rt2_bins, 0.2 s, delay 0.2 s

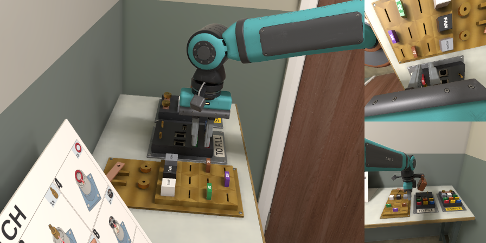R 427 -292 75, 0 -1 -100, 95 -31 0, 18. Camera 710 424 521, -27 -84 -46, -96 27 7

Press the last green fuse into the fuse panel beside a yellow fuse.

0 133 159 128 128 128 128 214
